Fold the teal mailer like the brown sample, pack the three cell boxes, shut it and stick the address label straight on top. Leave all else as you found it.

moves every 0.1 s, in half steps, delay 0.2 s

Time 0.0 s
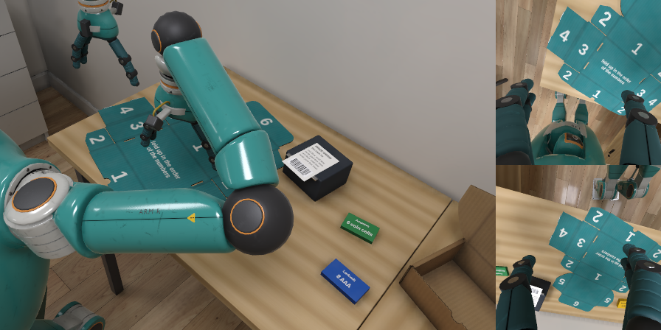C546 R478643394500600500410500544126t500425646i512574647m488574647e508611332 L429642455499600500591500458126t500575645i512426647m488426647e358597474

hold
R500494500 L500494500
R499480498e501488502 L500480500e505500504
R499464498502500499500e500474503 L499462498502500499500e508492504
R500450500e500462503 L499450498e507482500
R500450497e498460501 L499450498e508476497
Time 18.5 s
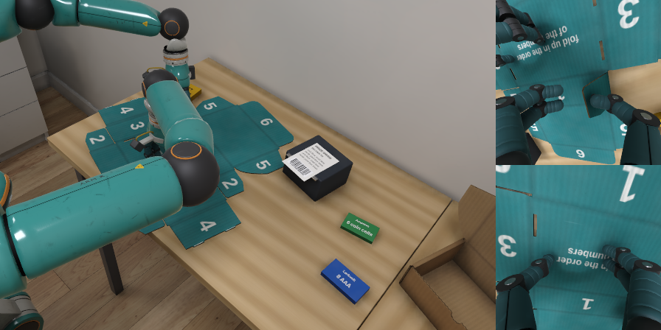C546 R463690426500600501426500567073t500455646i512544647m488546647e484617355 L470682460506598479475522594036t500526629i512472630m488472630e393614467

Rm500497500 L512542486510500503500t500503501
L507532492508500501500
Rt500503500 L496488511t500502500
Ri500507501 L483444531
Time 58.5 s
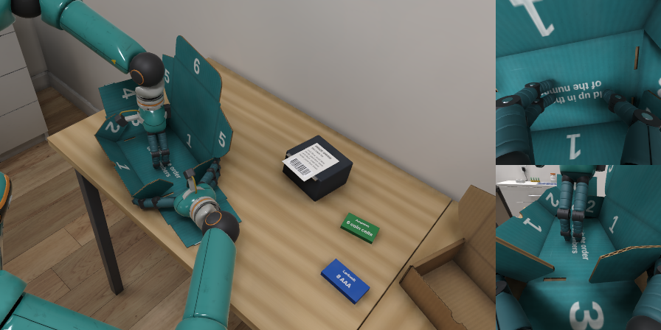C546 R469689417453533582584490553126t500398625i512604627m488598631e484659296 L455689441501600500465500594071t500545645i512456646m488458646e390608469

R501486504495496509500t500505504i500493505m500501500
R502488503496496508500
R504490502t500504503i500495504m500498501
R502494503i500499501
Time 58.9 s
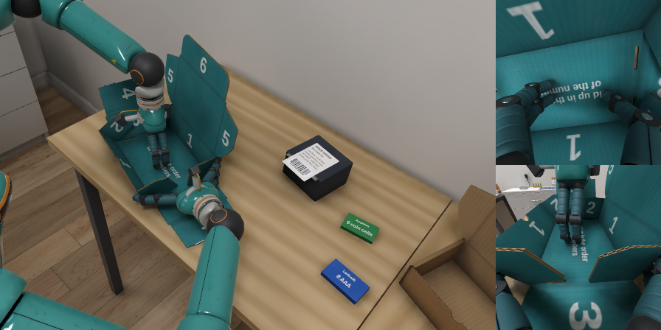C546 R469687417450532580584497553126t500398626i512604627m488596633e485659297 L455689441501600500465500594071t500545645i512455646m488458646e390608469

R504494502e507490502
R506496501501498502500e506492501
R504498499t500502502i500495504m500496503e503496500
R504500499
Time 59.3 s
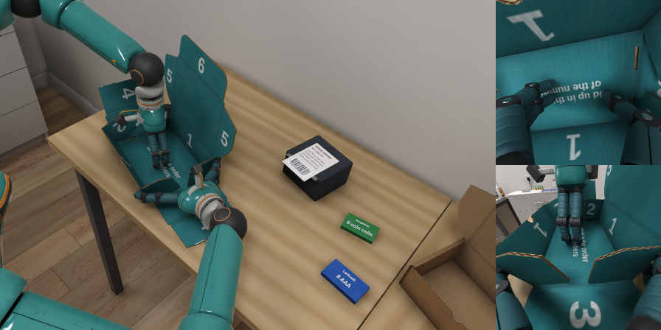C546 R470686416449532580584500554126t500401628i512602629m488594633e485658297 L455689441501600500465500594071t500545645i512455646m488458646e390608469

R504500499
R503500498t500503502m500496502
R503500498i500496503m500496502
Rt500504503i500495503m500495503
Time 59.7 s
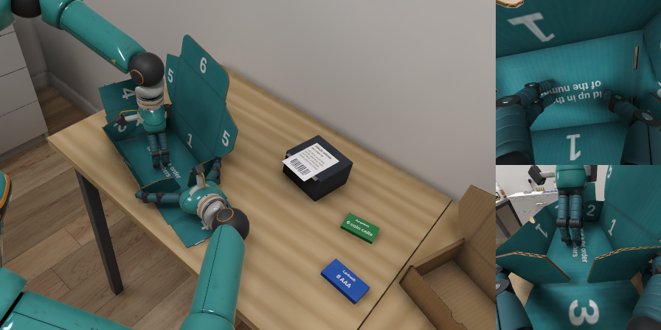C546 R470685416448531580584500555126t500401629i512600630m488593635e486657297 L455689441501600500465500594071t500545645i512455646m488458646e390608469

Rt500504503i500495503m500494503
R504502499t500505504m500493504
Rt500506505i500495504m500492505
Rt500507505i500495504m500491505
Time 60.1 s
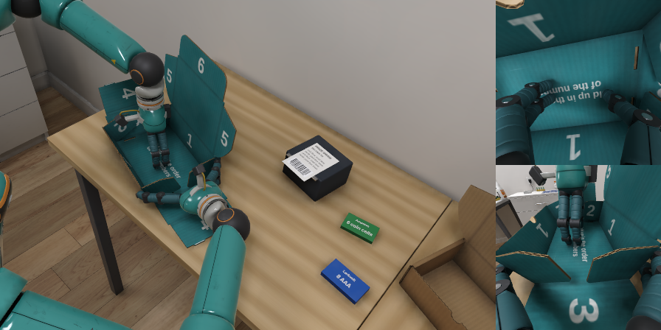C546 R470685416448531580584500555126t500403630i512597632m488591636e486657296 L455689441501600500465500594071t500545645i512455646m488458646e390608469

Rt500508505i500494504m500490505
Rt500508505i500493504m500489506
Rt500508505m500488506
Rt500508505i500495503m500488506
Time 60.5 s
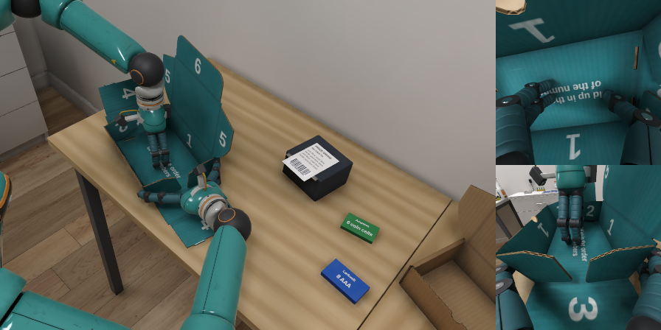C546 R471685415448531579584500555126t500406632i512595634m488589637e486657296 L455689441501600500465500594071t500545645i512455646m488458646e390608469

Rt500509505i500495502m500487506
Rt500509506i500495503m500485507
R500504500t500511506i500494503m500483507
R500504500t500511506i500494503m500483508
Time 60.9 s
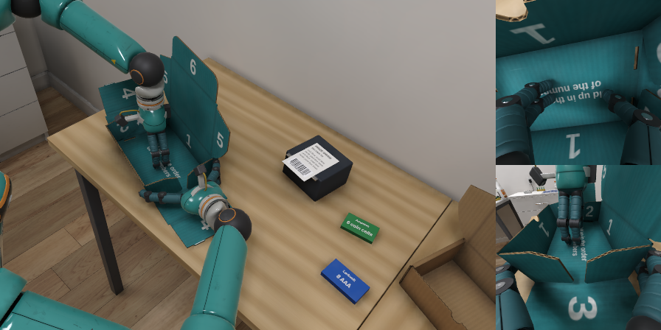C546 R471685415448531579583500555126t500409634i512591636m488586638e486657296 L455689441501600500465500594071t500545645i512455646m488458646e390608469

R500504500t500511506i500494503m500481508
R500504500t500511506i500495502m500480508
Rt500511506i500495502m500479508
Rt500512506i500495503m500477509
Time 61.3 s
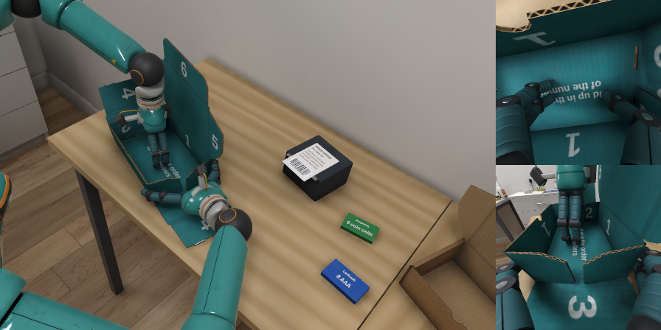C546 R471685415448531579583500555126t500414637i512585638m488583640e486657296 L455689441501600500466500594071t500545645i512455646m488458646e390608469

Rt500512506i500494503m500476509
Rt500512505m500475509
R496506501t500512505i500494503m500473509
Ri500494503m500473509
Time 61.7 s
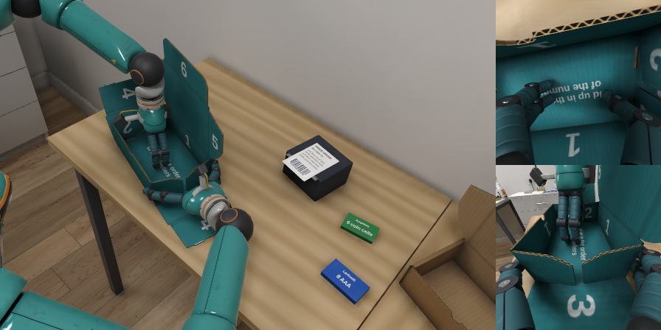C546 R472685415448531579583500555126t500417639i512583640m488582642e486657296 L455689441501600500466500594071t500545645i512455646m488458646e390608469

Rm500472509 Lt500498499m500501498
L493496508t500491498i500504501m500506498
Rm500472508 L488456514t500483496i500511500m500512497
Rt500512505m500472508 L488414517t500477494i500518499m500516496
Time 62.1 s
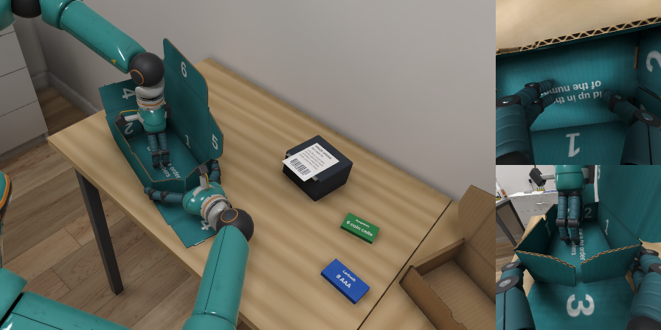C546 R472685415448531579584500555126t500418640i512581641m488580643e486657296 L455690441500600500466500594071t500545645i512455646m488458645e389608470

Ri500496502 L488396517500498500500t500482493i500515498m500514495
L485402519t500511497i500497493m500495494
Rm500473508 L483410523497496500500t500511495i500499486m500498490
L471432545492492496500t500506491i500500487
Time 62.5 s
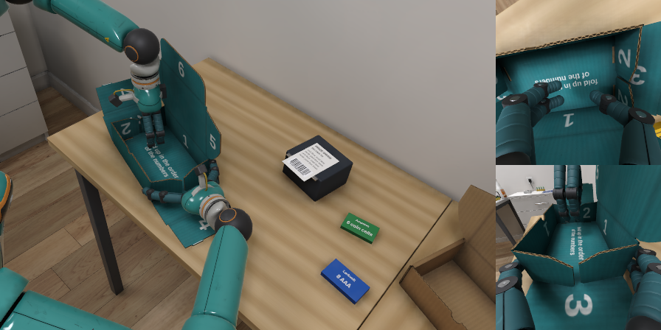C546 R471685415448531580584500555126t500416639i512579642m488578644e486657295 L452675444500600500465500594033t500522639i512470645m488474641e385600472

L457462571485486494500i500504492m500498494e420484531
Rt500513506i500499501 L445486596478480491500t500497495i500501497m500501498
Rt500509505i500501500m500479507 L454498581480484490500t500498501i500503499m500503499
Rt500510505 L476504541491492495500t500500507i500507498m500508498
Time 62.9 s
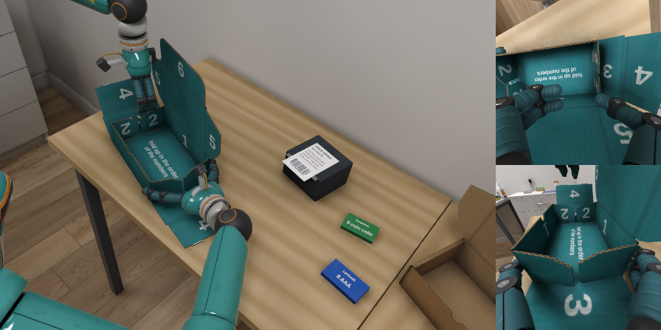C546 R471685415448531580584499555126t500416639i512579642m488577644e486657295 L446660454503600494459507591042t500530631i512471631m488471631e373593476

Rt500515507i500497501m500475507 Lt500505505i500501500m500501500
Rt500516507i500486505m500477506 Lt500500498i500498501m500498501
R502500499500500500500i500486506m500478507 L500500500500500500500
Rt500520509i500482507m500473508 Lt500498496
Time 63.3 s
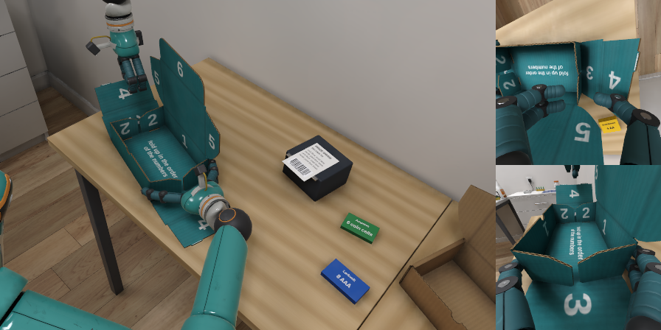C546 R471685415448531580584499555126t500415639i512579642m488577645e486657295 L440660464509599486453516587038t500531634i512475630m488475630e361595479

Lt500499498
Ri500483506m500476507
hold
Rt500517508i500489504m500484505 L487506523492496496500
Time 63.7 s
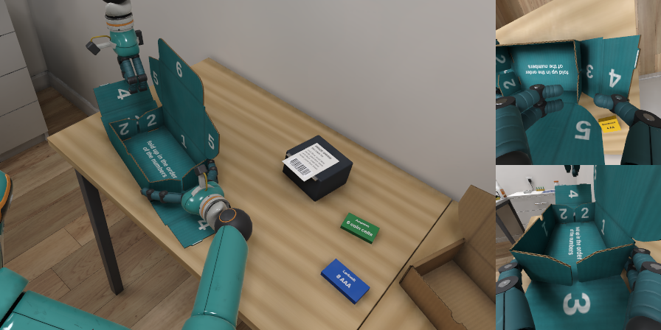C546 R472684415448531580584499555126t500413638i512574645m488575646e486656295 L440659464509599486453517587040t500529630i512472631m488472631e361595480

Rt500513507i500494503m500492503 L453516579472488486500
R498502501t500511506i500497502m500495502 L424528624456486479500
Rt500510506i500499501m500496502 L419540628451490472500
Rt500508504i500499500m500497501 L438550593453496468500
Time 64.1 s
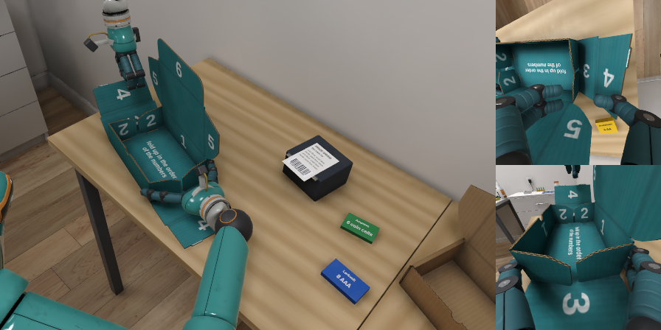C546 R472684415448531580584499555126t500412638i512575645m488575646e486657295 L436661470513597478451526583039t500529629i512472631m488472631e354597481

Ri500499500m500497501 L465564540461500472500
Ri500499500m500497501 L483576501466502478500
Rt500506503i500499500 L493584478470502480500
Ri500498501 L496574475474500482500
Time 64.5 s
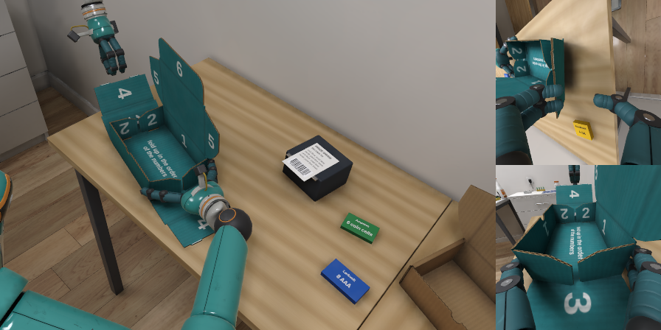C546 R471684415448531580584499555126t500414639i512579644m488578645e486657295 L423671489534579449456561566039t500529629i512472631m488472631e340608483

Rt500507503i500495502m500495502 L499540486
Rt500508504i500492503m500494502
Rt500509505i500491504m500493503 L502500499500500500500
Rt500510505i500488505m500491503
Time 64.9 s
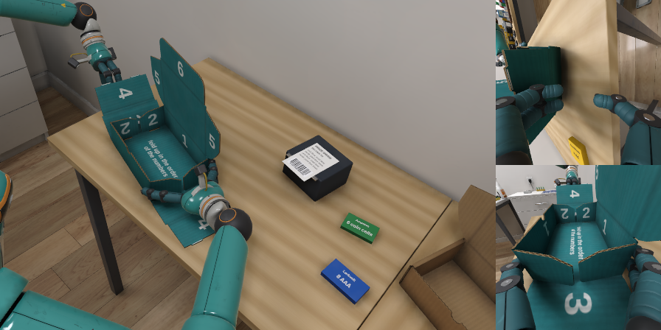C546 R471685415448531580584500555126t500415639i512580643m488579644e486657295 L422684485542564436465577554039t500529629i512472631m488472631e340620483

Rt500512506i500485506m500490504
Rt500511505i500487505
Rt500510505i500489504m500492503
Rt500509505i500491504m500494503 L499500498
Ri500493503m500495502 L498498497
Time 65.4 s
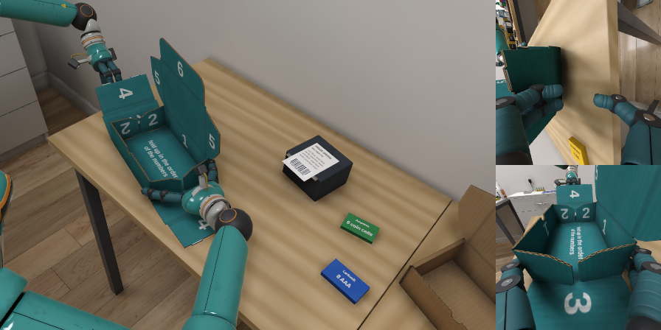C546 R472684415448531580584500555126t500414639i512577644m488578645e486657295 L422684485542564436465577554039t500529629i512472631m488472631e340620483

Rt500508505i500494503m500496502 L499500498
Rt500507504i500496502
Rt500507503i500497501m500496501
Rt500506503i500498501m500496502
Ri500499500m500497501 L498502494510500507500
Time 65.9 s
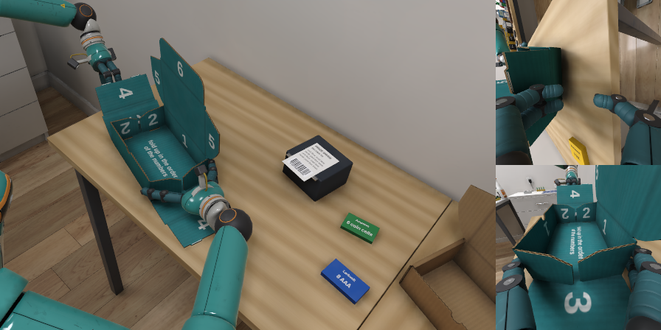C546 R471684415448531580584500555126t500414640i512579644m488579645e486657295 L422684484542564436465577554039t500529629i512472631m488472631e340620483

L497504487520500513500
Rt500505503 L507492477515498506500
L520482467502500496500e494480499
Rt500506503i500496502m500496502 L526474462494500489500
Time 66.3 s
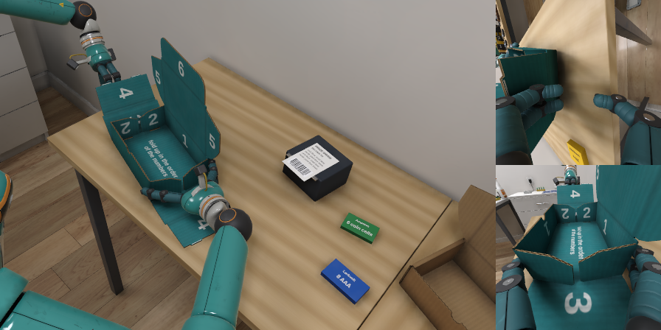C546 R471685415448531580584500555126t500414640i512580643m488579644e486657295 L422684483538572442461570560039t500529629i512472631m488472631e339617483

Ri500495502 L528470458491500489500
L527470456491500489500
Rt500507503i500494503m500495502 L530470457491502489500
Ri500493503 L531476456497500490500
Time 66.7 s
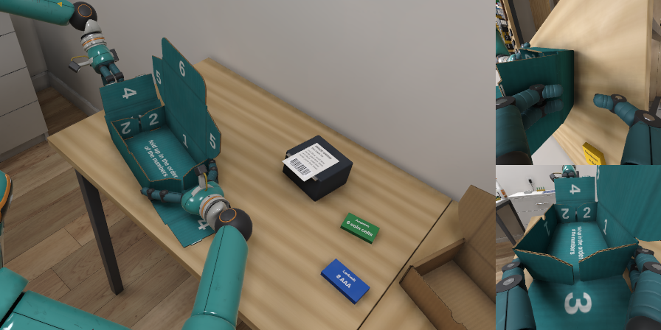C546 R471685415448531580584500555126t500414640i512580643m488580644e486657295 L427679474543567439465575557039t500529629i512472631m488472631e338614483

Rt500508504i500492504m500494503 L532482453507500492500
Rt500509504i500490504 L533488452515498496500
Rt500509505i500489505m500493503 L532496453519498498500
Ri500491504m500494502 L530502457524498502500
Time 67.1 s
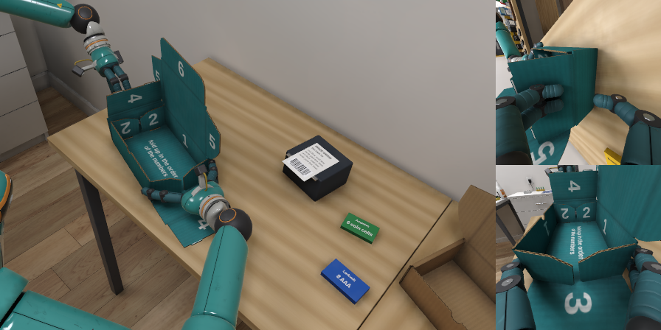C546 R471685415448531580584500555126t500415640i512579643m488579644e486657295 L434674464547565440471576558039t500529629i512472631m488472631e338613483

R500502503t500508504i500493503m500495502 L525504463528496504500
R496502505t500507504i500495502 L518508474533494507500
R495500506t500507503i500497501 L509512483539492511500i500495503
R495500506t500506503i500497501m500496501 L505514491541490511500i500494503
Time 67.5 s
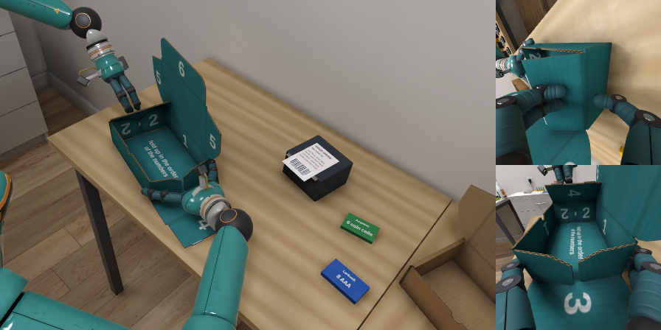C546 R472685415448531580584500555126t500414639i512579644m488578644e486657295 L440674457547575454468563570037t500529629i512476628m488472631e341608483

R495500509i500497501 L502514493541488511500i500494503
R495500509t500507504i500494503m500495502 L502518496541488511500i500494503
R493500508t500510505i500489505m500493503 L500522497540486509500
R495500506t500513506i500484506m500491504 L502528499534488502500
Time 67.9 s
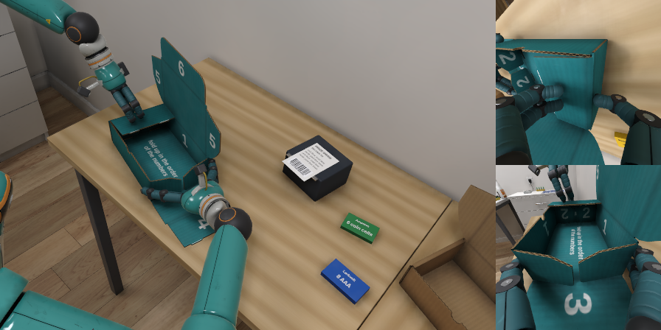C546 R471685416448531580584500555126t500414639i512580643m488579644e486657296 L441677455543588481459538583040t500529629i512472630m488472631e346601482

Rt500512506 L500532500525494493500
R495500506i500486505m500492503 L500526500514498495500i500500502e513508500
Rt500511506i500488505
Rm500493503 L501508502i500502501
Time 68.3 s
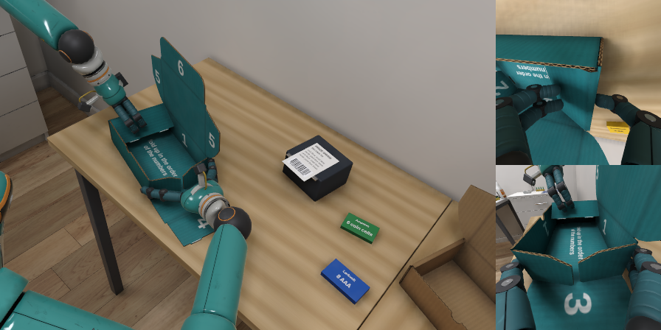C546 R471685416448531580584500555126t500414639i512578644m488578644e486657296 L441681455544590503454520586043t500530629i512468631m488472631e352600482

Rt500511505i500490504m500494502 Lt500497500i500503500
Rt500510505i500491503m500496502
Rt500509505i500493503 Li500504500
L500508503502498499500t500496500i500504499
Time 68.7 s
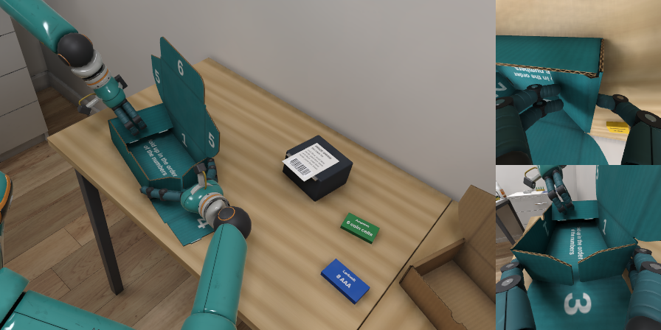C546 R471685416448531580584500555126t500414639i512578644m488578644e486657296 L441682455544589504453519586043t500531629i512469632m488472631e353600482

Rt500510505i500491504 L498512501i500505499
Rt500509504i500492503 L497516502503498500500
Rt500508504i500493503 L497518502t500495500i500505498
Ri500494503 L496518501503500500500
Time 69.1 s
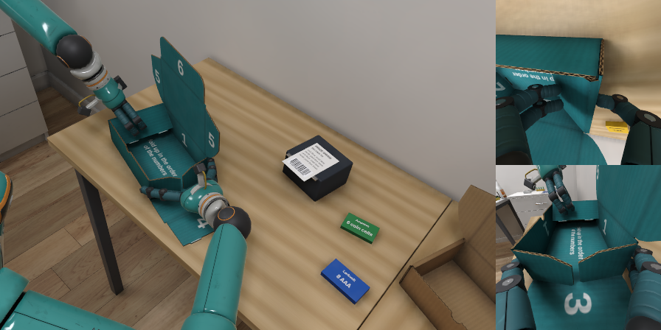C546 R471685416448531580584500555126t500414639i512579643m488579644e486657296 L441682455545589505453519586042t500530629i512470632m488472631e353600482

Rt500509505i500491504 L496516501503500500500i500504499
Rt500510505i500490504m500494503 L496516501503498500500
Rt500509505 L496516501503498500500
Ri500492503m500495502 L497518502503498500500
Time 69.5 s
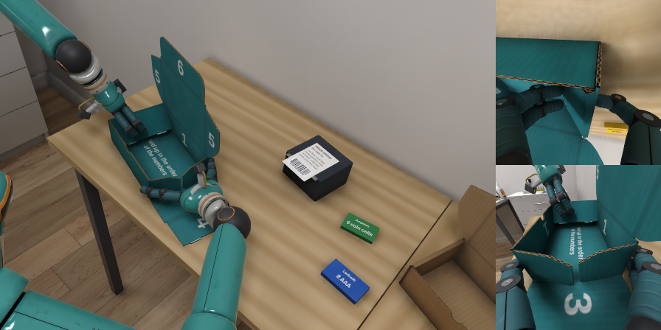C546 R471685416448531580584500555126t500414639i512579644m488579644e486657296 L441685456546589508452517586038t500528630i512473630m488472631e353602482

Rt500508504i500493503 L497518502504498502500i500501500
Rt500508504i500495502 L498516504t500498500e501518502
Rt500507504i500496502m500496502 L498516504503500500500e497522502
Rt500508504i500495502 L498516504503498500500t500499500i500499500e501522502
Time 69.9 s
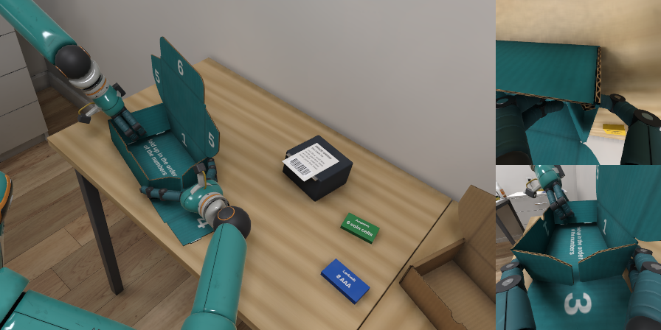C546 R471685416448531580584500555126t500414639i512579644m488579644e486657296 L440687456546588510451515586037t500528630i512474630m488472631e354603482

Ri500493503m500495502 L495518504504498502500e500522503
Ri500493503 L498512504e498520501
Ri500494503 L499510506503498500500t500500499e500518500
Ri500492503 Le500514500
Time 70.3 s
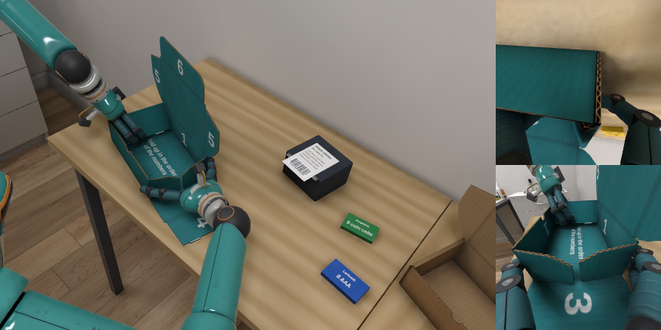C546 R471685416448531580584500555126t500414639i512580643m488579644e486657297 L440689456546588512451514586038t500527630i512472630m488472631e354607483

Rt500509504i500491504 L496504505502498503500t500501500e494516502
Le496514501
Ri500490504 L498500504
Rt500509505m500494503 L498498504503500500500t500501500i500502500
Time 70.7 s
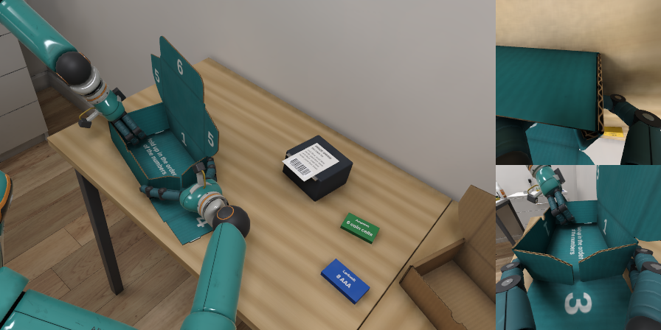C546 R470684417448531580584500555126t500415639i512580643m488579644e486657297 L440690457545588514450512586039t500528629i512471631m488472631e353611483

Ri500488505 L498496504503498500500
Rt500510505i500487505m500493503
Rt500509504i500490504m500494502 L500496503501500502500
Rt500508504i500493503m500495502 L500496503501500502500i500503499
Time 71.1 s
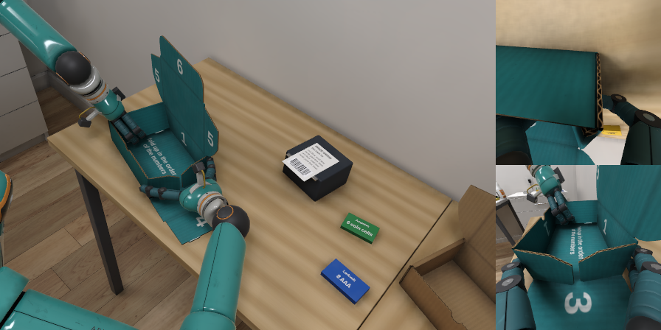C546 R470684417448531580584500555126t500414640i512579644m488579644e486657297 L439689457544588515449511585040t500529629i512471631m488472631e353611483

Rt500507504i500495502 L500496503503498500500i500504499
hold
L498498501501500502500
Rt500507503i500496502m500496502 L498498501501500502500
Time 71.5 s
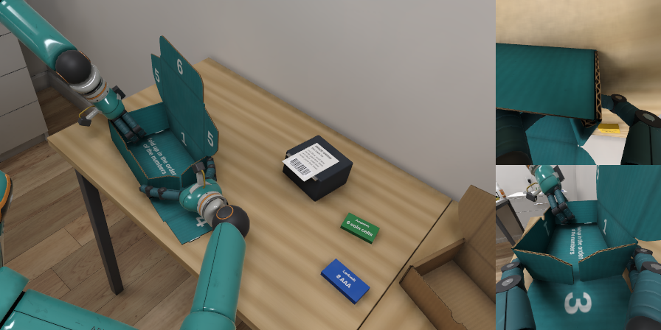C546 R470685417448531580584500555126t500414640i512579643m488579644e486657297 L439689458543588517449509585040t500529629i512471631m488472631e353611483

Rt500506503i500497501 L498498501
Ri500498501 L498498501501498502500i500503498
L500496503
Ri500496502 L501496502501500502500
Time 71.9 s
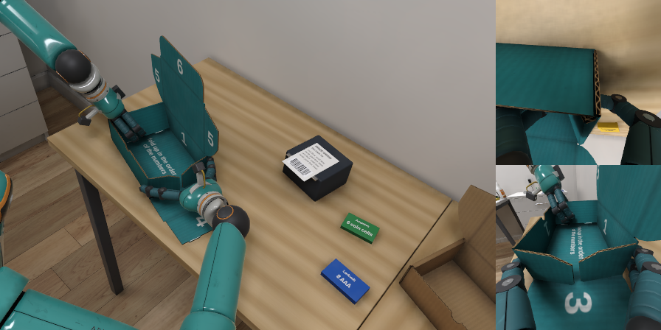C546 R470685417448531580584500555126t500415640i512580643m488580644e486657297 L439688458543589517448508585040t500529629i512472631m488472631e353611483

L498498501
L498498501501500502500
hold
Li500502500
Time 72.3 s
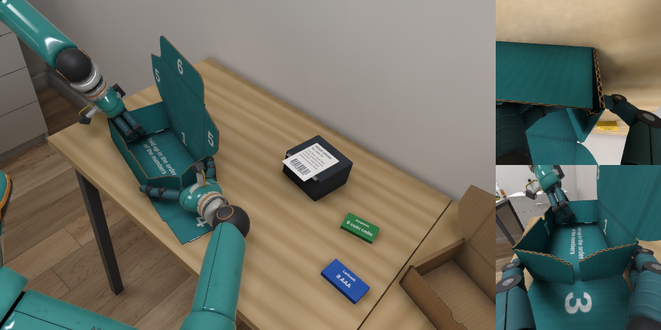C546 R470685417448531580584500555126t500415640i512580643m488580644e486657297 L439687458542589519448507585039t500529629i512473630m488472631e354610483

hold
Ri500497502
hold
Li500501500
Rt500505503i500497501m500496502 L500498500
hold
Ri500498501 L500496500
Rt500504502
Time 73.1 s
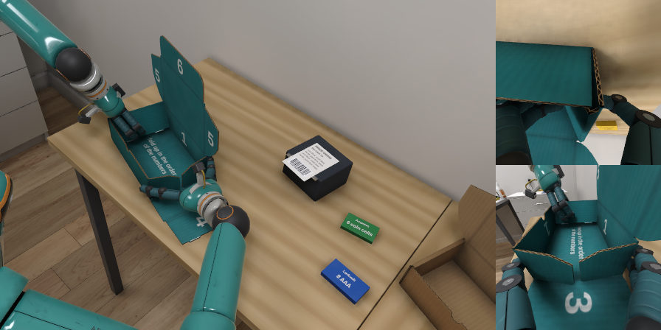C546 R470685417448531580584500555126t500414640i512581643m488580644e486657297 L439687458541589519448507585039t500529629i512472631m488472631e354610483

Ri500498501
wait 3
L500498500
L500496500
Ri500499500 L501496502
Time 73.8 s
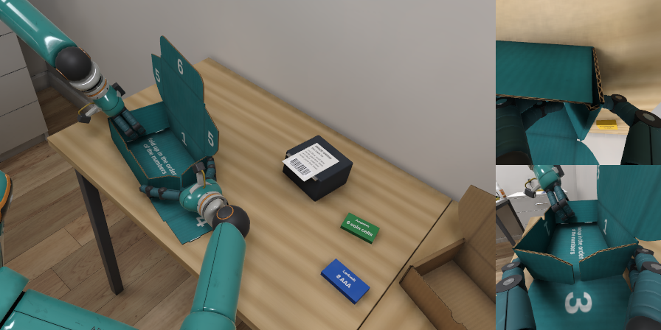C546 R470685417448531580584500555126t500414640i512581643m488580644e486657297 L439686458541589519448507585040t500529629i512472631m488472631e354610483

L500496503
Li500501500
Ri500498501
Rt500505503i500497502
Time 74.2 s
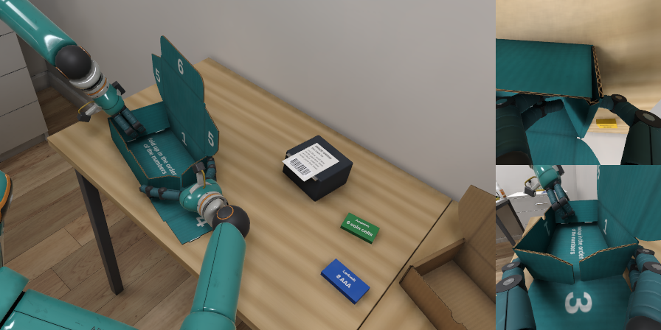C546 R470685417448531580584500555126t500414640i512582642m488580644e486657297 L439685458541589519448507585040t500529629i512472631m488472631e354609483

Ri500496502 Li500501499
hold
Rt500505502i500497501
Ri500498501 L500500500
L499498498
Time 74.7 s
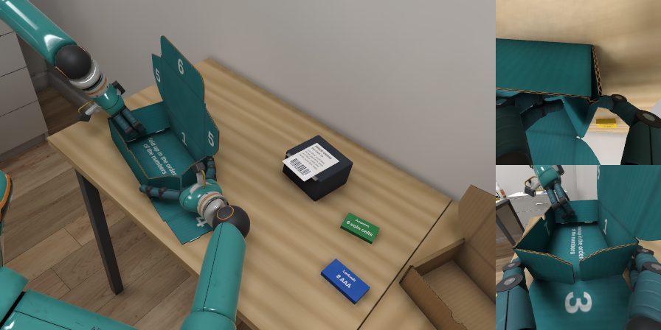C546 R470685417448531580584500555126t500415640i512581643m488580644e486657297 L439685458541589519448507585040t500529629i512472630m488472631e353609483

Ri500497502 L500496500
Rt500506503i500494503m500495502 L500496500i500502500
Ri500493503 L500496500
Ri500494502
Ri500495502
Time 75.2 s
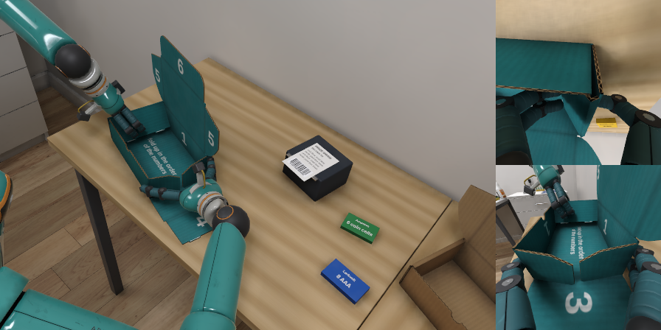C546 R470685417448531580584499555126t500415640i512581643m488580644e486657297 L439685458541589519448507585040t500529629i512471630m488472631e353609483

Ri500494502
Rt500507503i500492503m500494502 Li500503499
Rt500507504i500491504
Rt500508504i500490504
Rt500510505i500487505m500492503
Ri500488505
Rt500510505m500493503
Rm500494503
Ri500490504
Rt500509504i500491503m500495502 Li500503499
Rt500508504i500493503
Rt500507504i500495503
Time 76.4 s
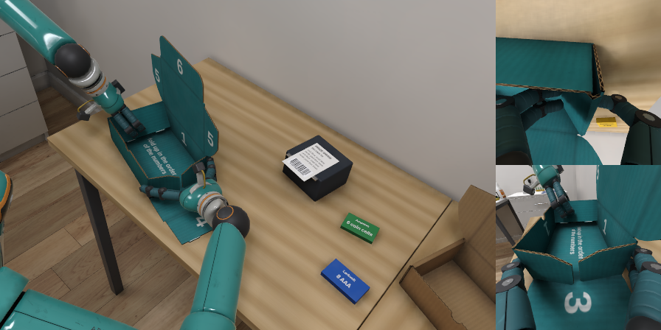C546 R470685417448531580584500555126t500415640i512579643m488579644e486657297 L439684458541589519448507585040t500529629i512472630m488472631e353609483

Ri500494503m500495502
hold
Rt500506503i500495502m500496502 Li500503500
Ri500497501
Rt500505503
Ri500498501
Rm500496502
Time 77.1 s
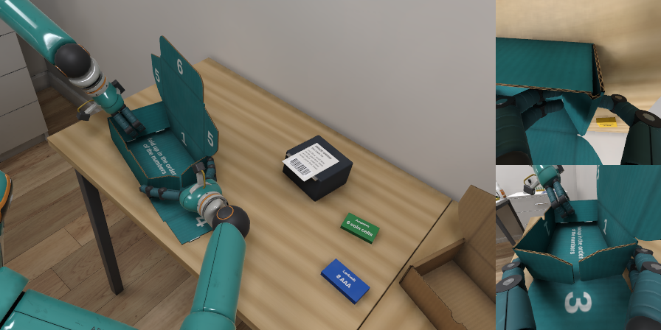C546 R470685417448531580584500555126t500414640i512580643m488579644e486657297 L439684458541589519448507585039t500529629i512472631m488472631e353609483

Ri500499501
Rt500505502
Li500502499
hold
Rt500504502
hold
Ri500498500
hold
Ri500498501 Li500501499
Rt500505503i500495503
Rt500507504i500491504m500494503
Ri500492503m500494502
